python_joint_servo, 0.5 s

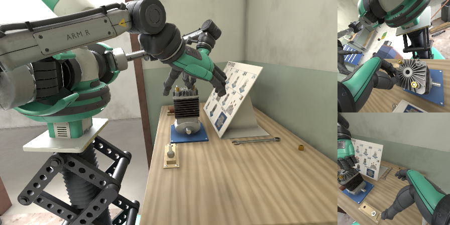R joints 88 92 -65 128 108 -53 39, 419 -205 251, -8 57 -82, 99 15 1, 96, tips 15 -17 120, 21 111 121, 4 111 122, -13 112 119, -28 109 99. L joints 105 32 -87 81 133 -97 -86, 447 66 213, 0 0 -100, 77 64 0, 0, tips 24 -45 122, 24 -57 126, 6 -57 125, -10 -41 61, -21 -40 56. Torso joints 249. Base. Camera 373 -680 347, -3 95 -30, 100 1 -9
right.servo_j([1.539, 1.609, -1.141, 2.240, 1.885, -0.932, 0.683])
right.gripper.move(0.096)
right.move_thumb(0.015, -0.017, 0.120)
right.move_index(0.021, 0.111, 0.121)
right.move_middle(0.004, 0.111, 0.122)
right.move_ring(-0.013, 0.112, 0.119)
right.move_little(-0.028, 0.109, 0.099)
left.servo_j([1.830, 0.550, -1.513, 1.407, 2.319, -1.693, -1.493])
left.gripper.move(0.000)
left.move_thumb(0.024, -0.045, 0.122)
left.move_index(0.024, -0.057, 0.126)
left.move_middle(0.006, -0.057, 0.125)
left.move_ring(-0.010, -0.041, 0.061)
left.move_little(-0.021, -0.040, 0.056)
torso.move(0.249)
base.move(0.000, 0.000, 0.000)

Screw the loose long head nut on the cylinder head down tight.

right.servo_j([1.538, 1.612, -1.142, 2.240, 1.888, -0.930, 0.680])
right.move_middle(0.004, 0.111, 0.123)
right.move_little(-0.028, 0.110, 0.099)
left.servo_j([1.828, 0.430, -1.517, 1.282, 2.307, -1.882, -1.757])
left.gripper.move(0.020)
left.move_thumb(0.014, -0.029, 0.124)
left.move_index(0.024, -0.064, 0.126)
left.move_middle(0.006, -0.063, 0.125)
left.move_ring(-0.010, -0.040, 0.066)
left.move_little(-0.021, -0.039, 0.059)
base.move(0.000, 0.000, -0.001)
